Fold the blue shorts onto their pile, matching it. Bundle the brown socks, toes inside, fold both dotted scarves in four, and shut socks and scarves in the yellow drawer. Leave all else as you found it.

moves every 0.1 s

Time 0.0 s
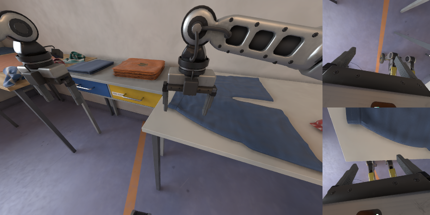C539 R520558317500600500599500484110e585515289 L414559331500600500599500485110e384503266 E509539

hold
E491500
E468499
E435498
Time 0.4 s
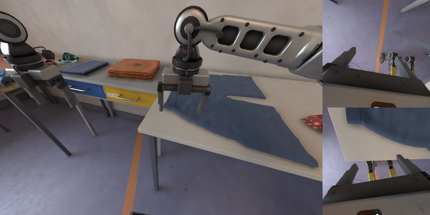C538 R513558318500600500600500491110e581515294 L407559325500600500600500491110e381503258 E505539

E401497
E376496
E364496
E368496
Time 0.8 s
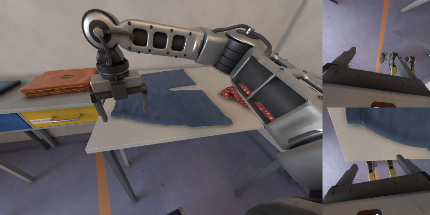C538 R467558312500600500591500542110e538515325 L372559265500600500591500542110e383503194 E475538

E385497
E415498
hold
hold
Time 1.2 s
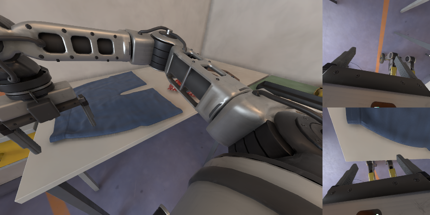C537 R440558295500600500571500571110e502515331 L367559218500600500571500571110e402503155 E455537

hold
hold
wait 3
E502499
E516498
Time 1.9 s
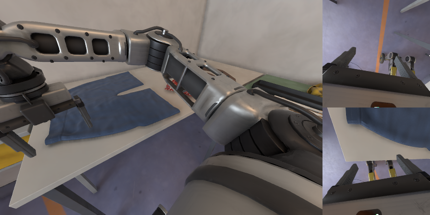C537 R439558294500600500570500572110e500515331 L367559216500600500570500572110e403503154 E454537

E539497
E569494
E598492
E624490
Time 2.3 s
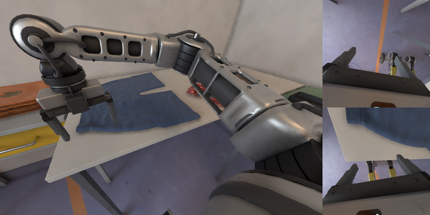C536 R457559307500600500585500553110e525516328 L368560249500600500585500553110e388504179 E468536

E644488
E659487
E667486
E667486
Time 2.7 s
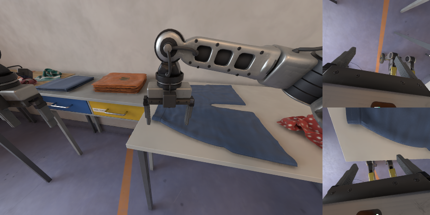C533 R514560317500600500600500490110e581517292 L408561325500600500600500490110e382505258 E506533

E660486
E646488
E625489
E600492
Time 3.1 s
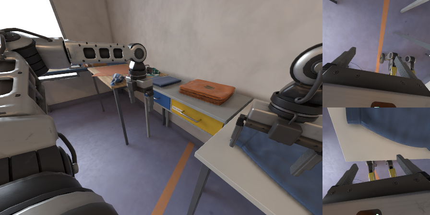C530 R567561290500600500573500432110e604518230 L487562361500600500573500432110e425506324 E543530

E569494
E539497
hold
hold
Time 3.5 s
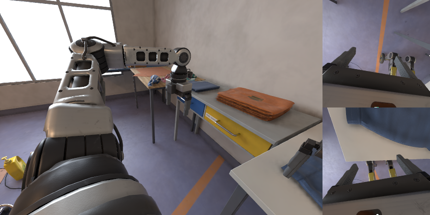C528 R580562273500600500555500416110e602519205 L519563361500600500555500416110e450507339 E557529

hold
hold
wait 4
Re501499500 Le500498501
R500501500 L500501500
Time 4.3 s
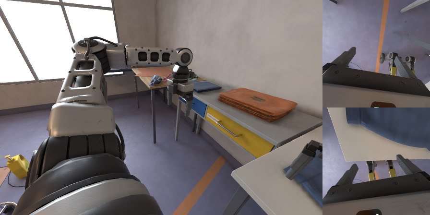C528 R580562273500600500554500416110e602519205 L520563360500600500554500416110e451507340 E557529

Re501496499 Le500495501
Re501495499 Le500493501
Re501494500 Le500492502
Re502494500 Le500492502
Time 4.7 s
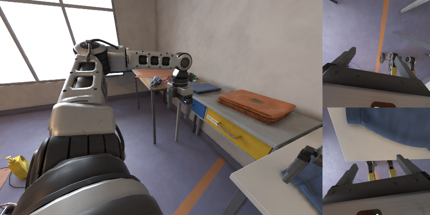C528 R580566273500600500554500416110e603520205 L520567360500600500554500416110e451508340 E557529

Re502493499 Le500490502
Re502492499 Le500489502
Re502491500 Le501489502
Re502491500 Le501487502
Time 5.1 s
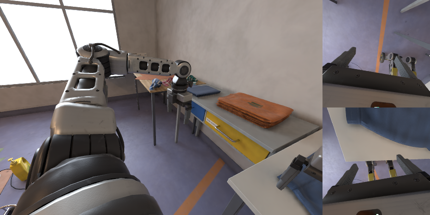C528 R580573273500600500554500416110e603524205 L520574360500600500554500416110e451510341 E557529

Re502491500 Le501486503
Re502490500 Le502485503
Re501489500 Le503484503
Re501489500 Le503483502
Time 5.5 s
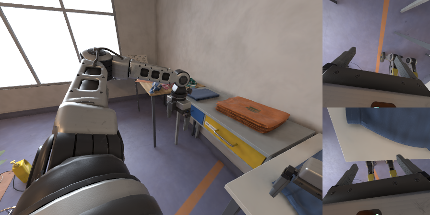C528 R580582273500600500554500416110e604529205 L520583360500600500554500416110e452513342 E557529

Re501490500 Le503484502
Re501491500 Le504485503
Re501489500 Le504484503
Re500489500 Le505483503
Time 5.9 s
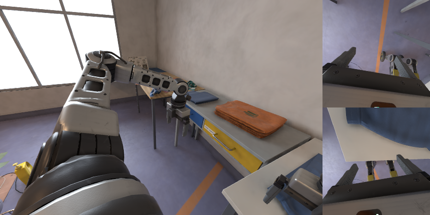C528 R580591273500600500554500416110e604533205 L520592360500600500554500416110e453515343 E557529

Re500489501 Le506482503
Re500489501 Le507482503
Re500489501 Le507482503
Re499490501 Le508482503
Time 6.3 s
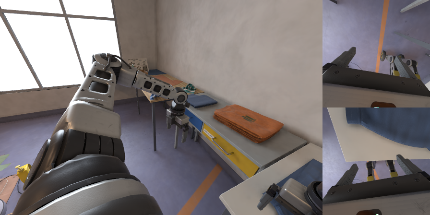C528 R580599273500600500554500416110e604537205 L520601360500600500554500416110e456515345 E557529

Re499489501 Le508482503
Re499489501 Le509483503
Re499489501 Le509484503
Re499491501 Le508486503
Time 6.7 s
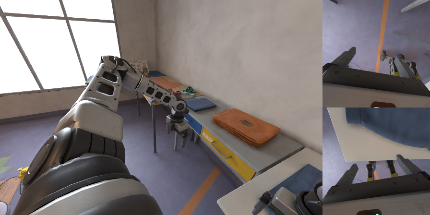C528 R580610273500600500554500416110e604543206 L520611360500600500555500416110e460518346 E557529

Re499492501 Le507488502
Re499493501 Le506490502
R500499500e499494501 Le505491501
Re499495500 Le505492501
